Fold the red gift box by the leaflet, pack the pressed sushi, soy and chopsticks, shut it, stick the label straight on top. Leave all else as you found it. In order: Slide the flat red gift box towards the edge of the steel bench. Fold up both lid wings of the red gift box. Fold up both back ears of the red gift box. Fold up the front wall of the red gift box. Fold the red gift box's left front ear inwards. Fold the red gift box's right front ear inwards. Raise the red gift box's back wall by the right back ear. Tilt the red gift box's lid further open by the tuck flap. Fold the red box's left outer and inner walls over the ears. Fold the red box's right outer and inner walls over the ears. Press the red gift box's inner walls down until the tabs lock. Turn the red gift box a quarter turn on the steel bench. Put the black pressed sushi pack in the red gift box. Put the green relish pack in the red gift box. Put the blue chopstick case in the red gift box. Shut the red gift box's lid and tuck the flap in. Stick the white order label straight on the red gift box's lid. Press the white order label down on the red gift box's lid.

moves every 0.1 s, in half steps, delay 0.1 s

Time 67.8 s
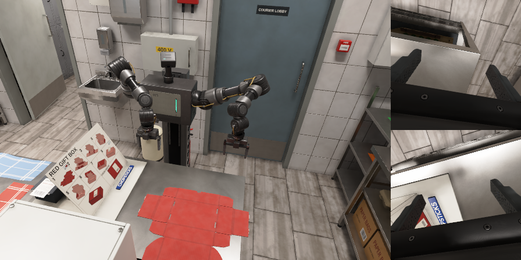C534 R437731541500600500598500478110e397625582 L561732531500600500598500478110e591643582

hold
R500496500 L500496500
R500490500e500490500 L500490500e500490500
R500478500e500478500 L500478500e500478500
R500466502e500466498 L500466502e500466500
R500458502e500458500 L500456502e500458500
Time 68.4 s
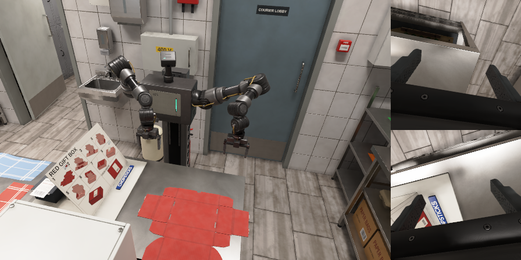C534 R437729541500600500598500478110e397624582 L561730531500600500598500478110e590641582

R500448502e499452504 L500448502e500452502
R500444500e499450504 L500444500e498450502
R500446500e499450504 L500446500e498450502
R500452500e500452502 L498450500e500452500
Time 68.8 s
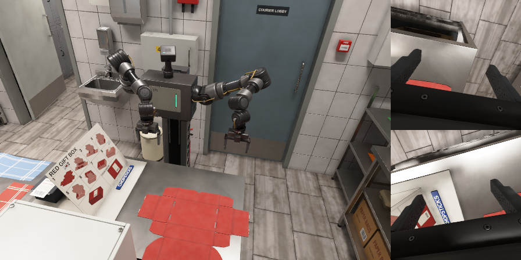C534 R437719541500600500598500478110e397615582 L561720531500600500598500478110e590633582

R498454500e500454500 L498454500e500454500
R500456500e500454498 L498456500e500454500
R500454500e500454500 L500454500e500454500
R500456500e500456498 L500456500e500454500
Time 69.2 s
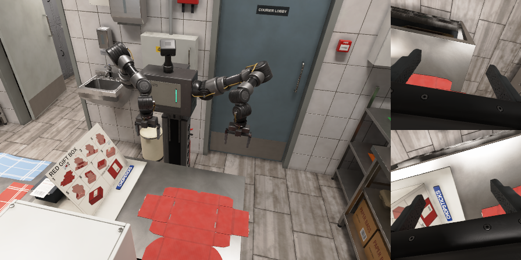C534 R437710541500600500598500478110e397606583 L561711531500600500598500478110e590623582

R498454502e500454500 L500454500e500454500
R500456502e500454500 L500456502e500454500
R500452500e500452500 L500452502e500454500
R500452500e500454500 L500452502e500454500
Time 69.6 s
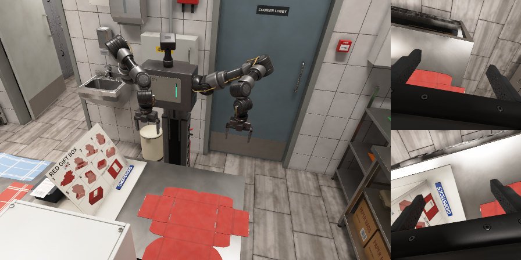C534 R437701541500600500598500478110e397597583 L561702531500600500598500478110e590615582

R500454500e500454500 L500454500e500454500
R500456500e500456500 L500456500e500456500
R498456500e500456500 L500456500e500456500
R500456500e500456500 L498456500e500456500
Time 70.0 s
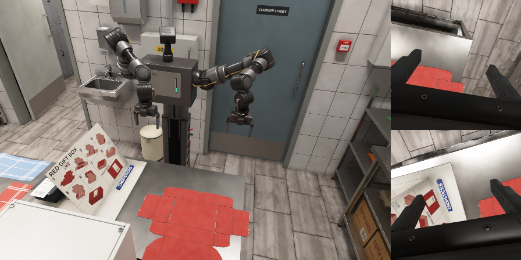C534 R437692541500600500598500478110e397588583 L561693531500600500598500478110e590606583

R500456502e500456500 L498454500e500456500
R500456502e500456500 L500456500e500456500
R498456500e500456500 L500456500e500456500
R498458500e500456498 L500458500e500456500
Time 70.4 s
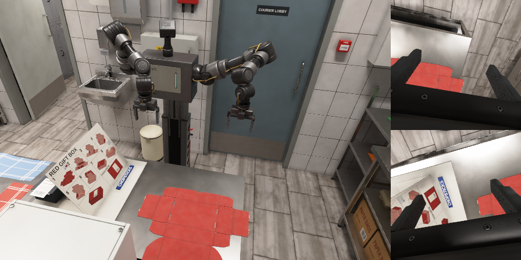C534 R437685541500600500598500478110e397579583 L561686531500600500598500478110e590597582

R500460500e501458496 L500460500e502458498
R500468500e501462492 L500468502e503462496
R500478500e501474494 L500478502e503474496
hold
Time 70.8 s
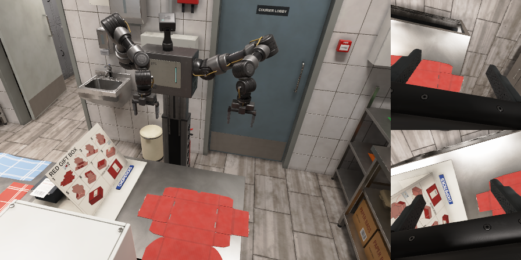C534 R437676541500600500598500478110e397571582 L561677531500600500598500478110e590589582

hold
hold
B500500498
B500500494
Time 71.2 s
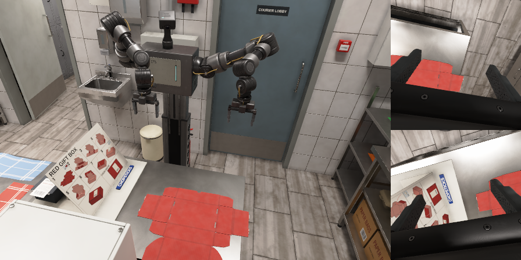C534 R437675541500600500598500478110e397570582 L561676531500600500598500478110e591588582

L498498500 B500500487
B500500479
B500500472
R496500500 B500500465
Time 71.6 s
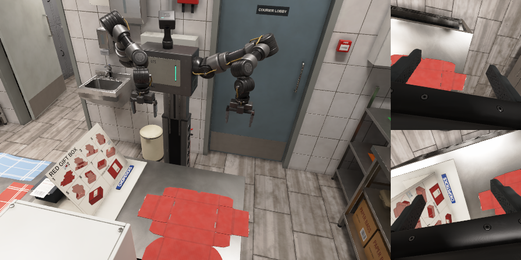C534 R434675542500600500597500475110e395570584 L557676528500600500597500475110e588588578

L496498500 B500500459
B500500453
R498498502 L498498500 B500500447
B500500441
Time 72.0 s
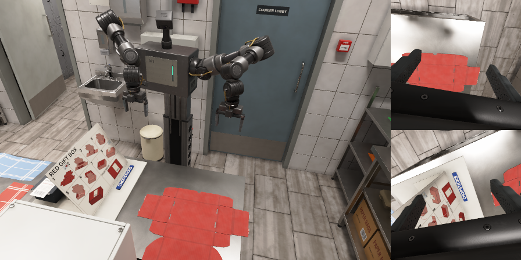C534 R421675545500600500593500464110e388570591 L542676517500600500593500464110e579588563

B500500436
L496498500 B500500431
R498500502 B500500426
B500500423
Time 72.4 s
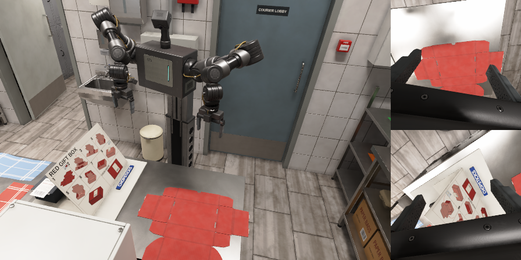C534 R402675554500600500585500448110e378570605 L516676504500600500585500448110e560587543

B500500420
B500500418
B500500414
L498500501 B500500412
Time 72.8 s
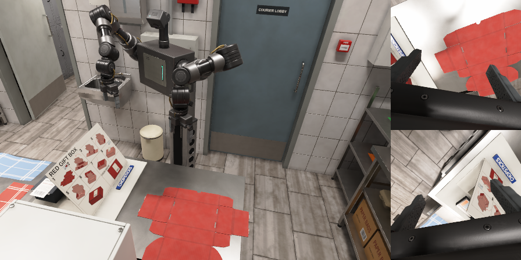C534 R381675570500600500571500430110e369570625 L480676495500600500571500430110e532587523

B500500412
B500500412
B500500412
R500498503 B500500411
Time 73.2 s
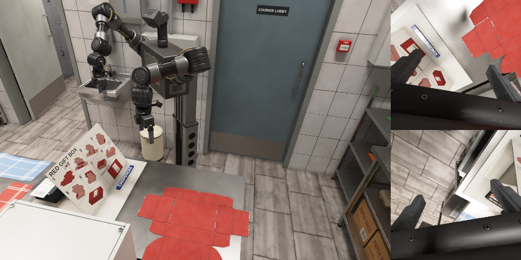C534 R362675592500600500551500414110e365570649 L440676495500600500551500414110e497587509

B500500412
B500500415
R502500501 B500500418
L502498501 B500500421
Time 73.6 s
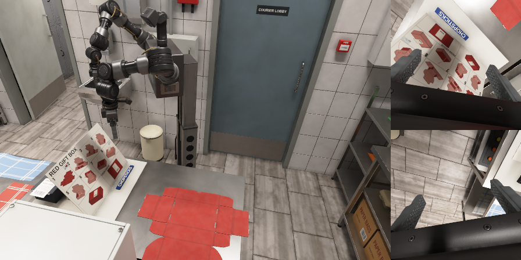C534 R350675619500600500528500404110e367570673 L400676505500600500528500404110e460587504

B500500424
B500500427
B500500432
B500500438
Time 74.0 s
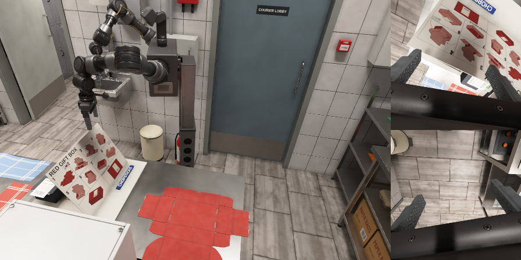C534 R345675644500600500506500400110e373570693 L369676522500600500506500400110e427587507

L503500499 B500500442
R501498498 B500500448
B500500455
B500500461
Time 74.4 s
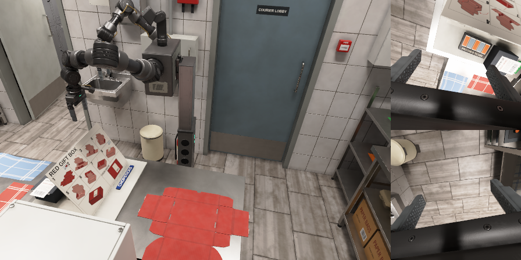C534 R345675663500600500489500401110e381570707 L349676539500600500489500401110e403587515

L502500498 B500500468
R500500498 B500500475
B500500482
B500500488
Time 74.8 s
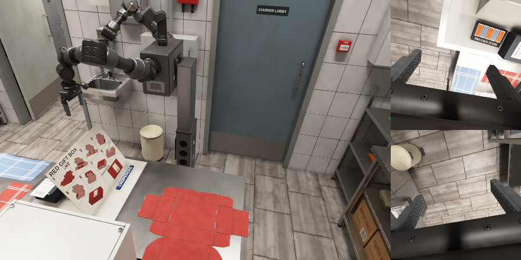C534 R347675674500600500479500402110e387570714 L338676550500600500479500402110e390587521

L503500496 B499500495
B493500499
R502500498 B483500501
B471500501
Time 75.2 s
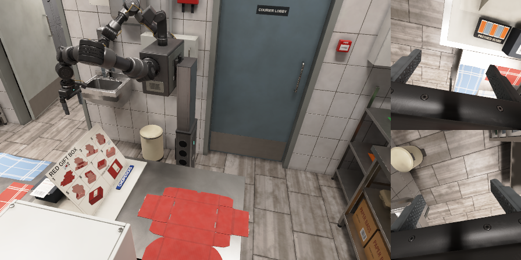C534 R347675676500600500477500403110e389570715 L336676552500600500477500403110e388588522

B460500501
B450500500
B441500500
L506496501 B435500500
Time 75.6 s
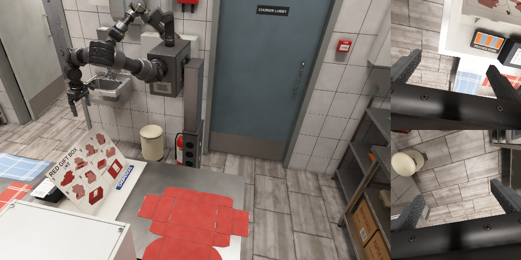C534 R359675673501600500477500403110e404570711 L348676549501600500477500403110e403588518

B433500500
B432500500
B431500500
B433500500
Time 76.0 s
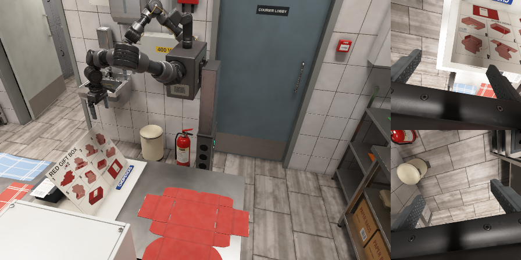C534 R386675667500600500477500403110e430570705 L376676543500600500477500403110e430587512

B439500500
B446500500
B455500500
B464500500
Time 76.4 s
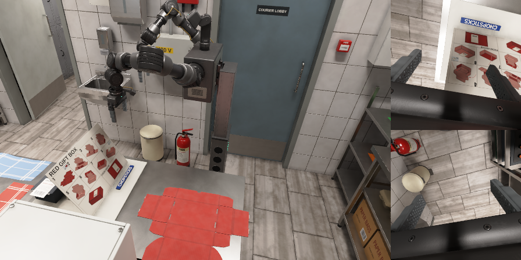C534 R416674660500600500477500403110e456570700 L405675536500600500477500403110e455588506

B476500500
B488500500
B497500502
B501500507
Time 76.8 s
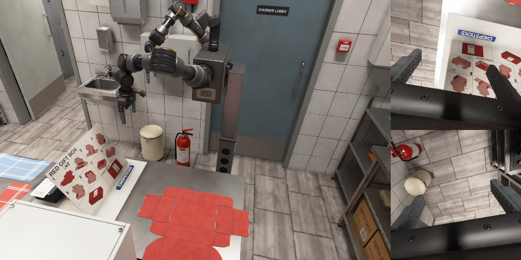C534 R427674657500600500477500403110e466570697 L416676534500600500477500403110e466588504

B501500515
B500500523
B500500530
R507496495 L509498495 B500500536
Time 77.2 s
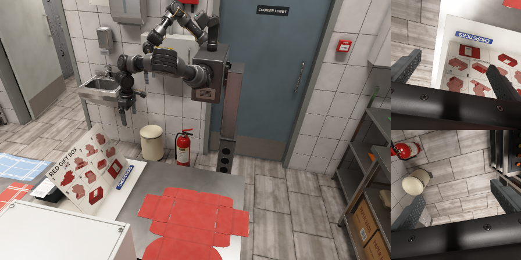C534 R424675654500600500481500402110e464570695 L417676530500600500481500402110e470587502

R503498496 L505500497 B500500542
B500500548
B500500554
L500500500 B500500560
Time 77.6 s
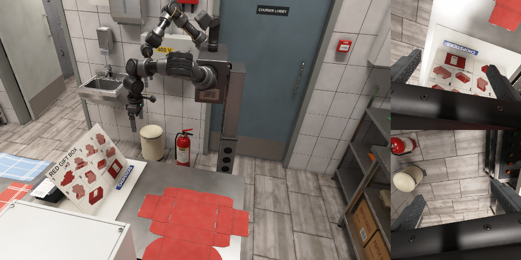C534 R424675642500600500491500400110e458570685 L430676518500600500491500400110e487588494

B500500565
R503498497 B500500569
B500500574
B500500577
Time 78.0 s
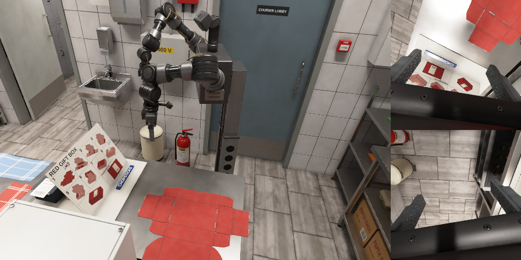C534 R424675622500600500508500400110e450570670 L451676501500600500508500400110e513588488

L502498501 B500500581
B500500584
B500500586
L503500500 B500500587
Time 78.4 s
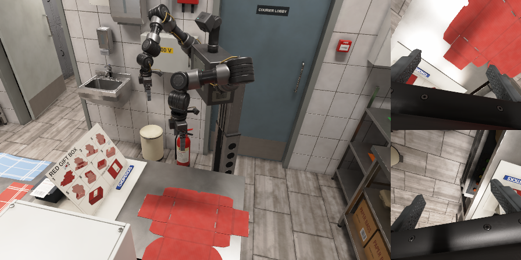C534 R429675597500600500531500405110e444570649 L484676485500600500531500405110e548588486

B500500589
R501500501 B500500590
B500500590
B500500590
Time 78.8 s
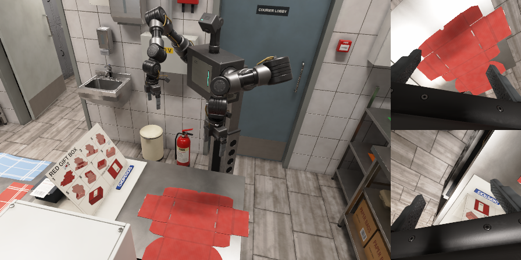C534 R445675568500600500556500417110e444570625 L528676476500600500556500417110e585588493

B500500586
B500500586
B500500583
B500500580
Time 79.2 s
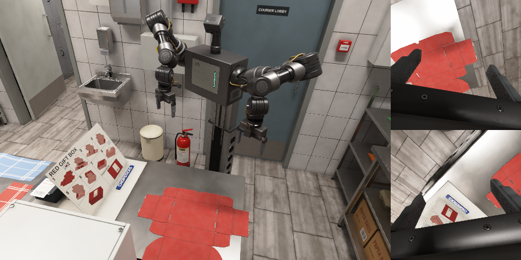C534 R462675549500600500573500432110e449570602 L564676478500600500573500432110e619588510

B500500576
B500500572
B500500567
B500500563
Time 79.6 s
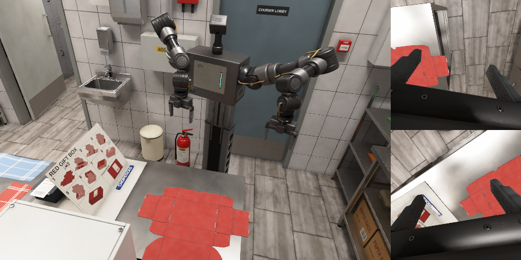C534 R486675533500600500588500452110e459570583 L602676490500600500588500452110e645588531

L498498500 B500500557
B500500551
L496500500 B500500546
R496500502 L496500500 B500500540
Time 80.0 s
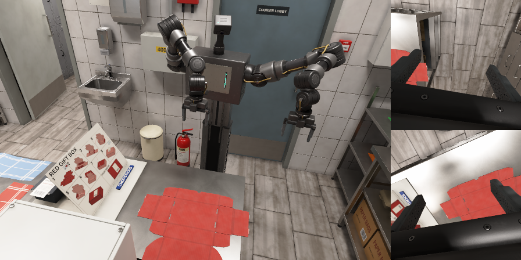C534 R504675526500600500595500468110e469570571 L626676503500600500595500468110e661588551

B500500533
B500500526
B500500519
L496500500 B500500512
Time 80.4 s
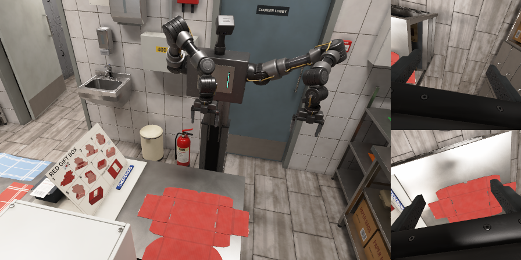C534 R515675523500600500597500477110e475570564 L638676513500600500597500477110e668588564

R496500499
hold
hold
L498498500
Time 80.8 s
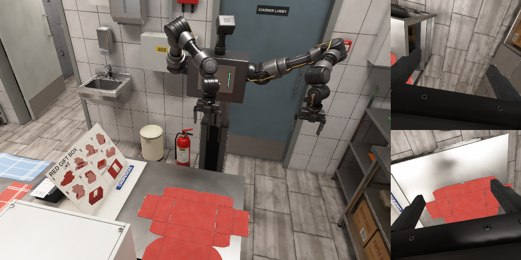C534 R517675523500600500598500480110e477570563 L641676515500600500598500479110e670588566

hold
hold
hold
E491507
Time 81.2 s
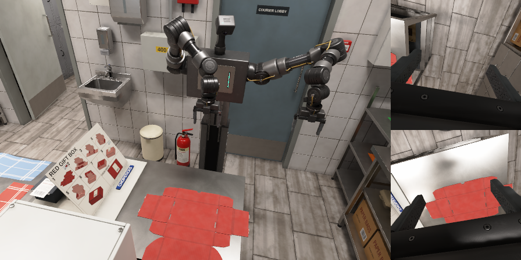C534 R517675523500600500598500479110e477570563 L640676515500600500598500479110e670587566

E469526
E441548
E423563
E428559
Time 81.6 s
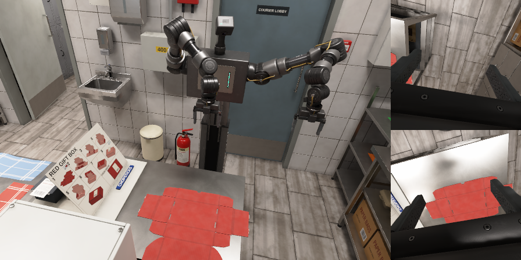C534 R517675523500600500598500479110e476570563 L640676514500600500598500479110e670587566

E452539
hold
hold
hold
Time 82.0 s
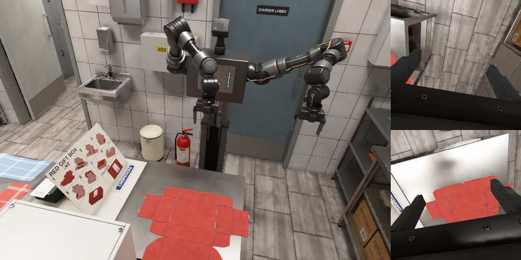C534 R517675523500600500598500479110e476570563 L640676515500600500598500479110e670587566

hold
hold
hold
R498502498500520500460 L506508521502500512460
R495504497498542498460 L511518543503500526460e554548554
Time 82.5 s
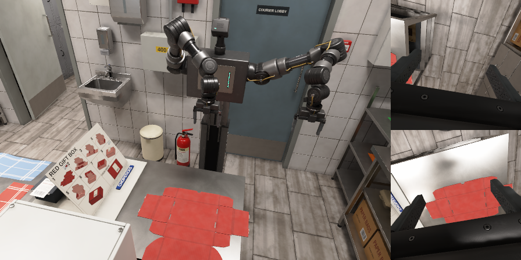C534 R517675523500600500598500479110e477570563 L640676515500600500598500479110e670587566

R494506493496564499460 L509528562503496536460e569568576
R496506493496578499460 L499532564504494538460e562574575
R494510493495586497460 L485538554504492538460e556588564
R490510490495588497460 L469544537503494536460
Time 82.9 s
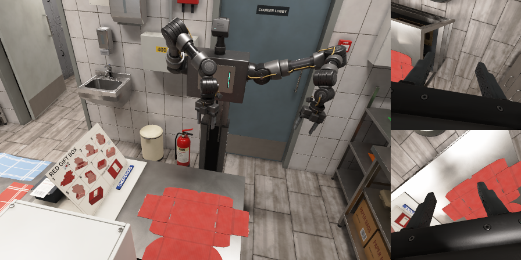C534 R516676521500600498579498439065e474572561 L642681526477597502596523482063e681599578

R485514487495586495460 L448550517501498536460
R482516481495586495460 L433554504499502537460
R482520481493588493471 L420560488496508538500
R481520479493588493500 L411562475493512534500
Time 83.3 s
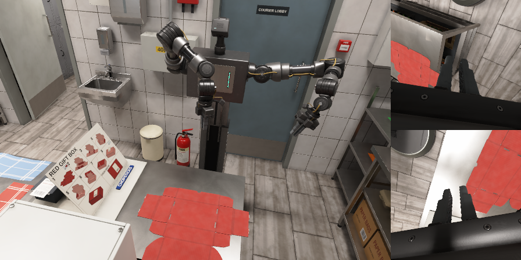C534 R514678519501600494540494408014e469575557 L633690529456590502588544484013e688616584

R479522480492588491500e474524483 L404562463488514529500
R479526476492586489500e474524485 L402558453486516523500
R476528474491586488500 L403554447485518515500e463666430
R474532473491586486500 L404552442482520510500e449636421
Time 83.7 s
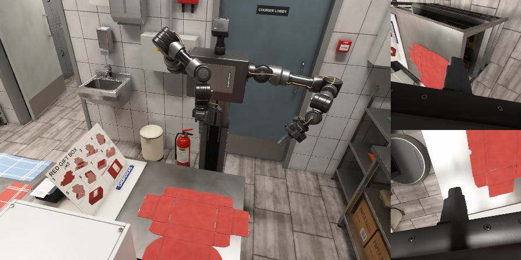C534 R510683515502599488476488404000e464580554 L613703522438578502575560471000e688640576

R472534471490586484500 L408552439480522504500e445590422
R469538470490586482500 L410552439478522501500e443564422
R471538467490584480500 L413552434475522497500e439550421
R470542465490584480500 L419556433472522492500e433548424
